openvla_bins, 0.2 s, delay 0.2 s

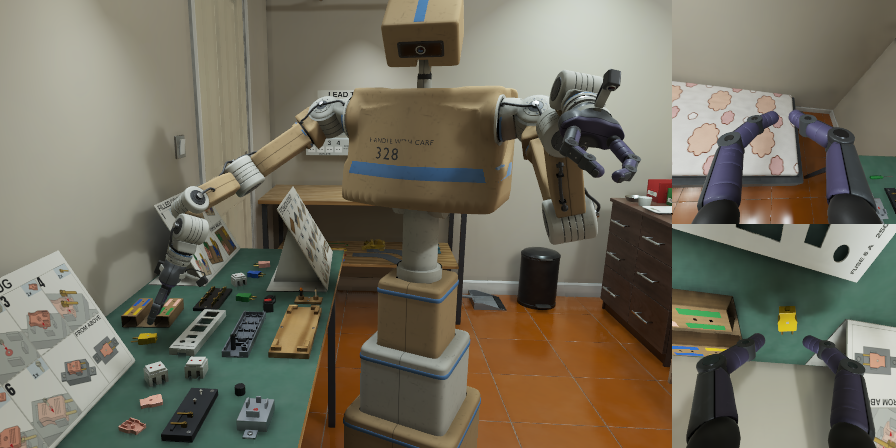R -450 224 1266, -42 90 13, 11 19 -98, 44, tips 0 -31 146, 0 30 147. L 360 -70 679, -18 64 -75, -97 -23 3, 11, tips 0 14 146, 0 -14 146. Base. Camera 587, 0 -97 -24

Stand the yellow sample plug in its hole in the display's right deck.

128 128 128 129 127 129 88 128 128 128 128 128 128 128 128 128 128 128 128 23 128 128 128 128 128 128 128 128 128
